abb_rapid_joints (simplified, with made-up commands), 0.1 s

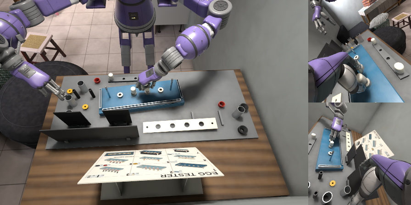R joints 114 55 -67 67 107 -81 -46, 592 -317 233, 0 0 -100, 53 85 0, 96, tips 15 -12 123, 23 106 124, 6 106 125, -10 40 66. L joints 119 41 -102 96 114 -49 -41, 505 61 103, 0 1 -100, -9 100 1, 30, tips 14 -24 125, 24 -70 126, 6 -69 125, -10 -40 63. Torso joints 411. Base. Camera 989 58 797, -49 4 -87, 6 100 1
T_ROB_R: MoveAbsJ [113.7,54.7,-67.0,66.5,106.6,-81.3,-46.1], v10, fine, tool0;
T_ROB_R: g_MoveTo 96.0;
T_ROB_R: Set_thumb [15.0,-12.3,123.0];
T_ROB_R: Set_index [23.3,105.5,124.3];
T_ROB_R: Set_middle [6.2,106.3,125.3];
T_ROB_R: Set_ring [-10.1,40.0,66.2];
T_ROB_L: MoveAbsJ [119.2,41.4,-101.7,95.9,113.5,-49.1,-41.4], v10, fine, tool0;
T_ROB_L: g_MoveTo 29.7;
T_ROB_L: Set_thumb [14.4,-24.5,124.7];
T_ROB_L: Set_index [23.8,-69.6,125.5];
T_ROB_L: Set_middle [6.3,-68.7,125.3];
T_ROB_L: Set_ring [-9.8,-40.2,63.2];
Set_torso [410.5];
Set_base [0.0,0.0,0.0];

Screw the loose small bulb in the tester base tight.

T_ROB_R: MoveAbsJ [113.7,54.7,-67.0,66.5,106.5,-81.3,-46.1], v10, fine, tool0;
T_ROB_R: Set_thumb [14.9,-12.0,123.1];
T_ROB_R: Set_index [23.1,105.6,124.3];
T_ROB_R: Set_middle [5.9,106.3,125.3];
T_ROB_R: Set_ring [-10.1,40.0,66.1];
T_ROB_L: MoveAbsJ [127.9,43.2,-113.3,105.3,98.9,-35.4,-9.6], v500, fine, tool0;
T_ROB_L: g_MoveTo 30.1;
T_ROB_L: Set_thumb [14.5,-24.2,124.8];
T_ROB_L: Set_index [23.6,-69.6,125.5];
T_ROB_L: Set_middle [6.3,-68.5,125.4];
T_ROB_L: Set_ring [-9.8,-40.8,65.6];
Set_base [0.1,0.0,0.0];
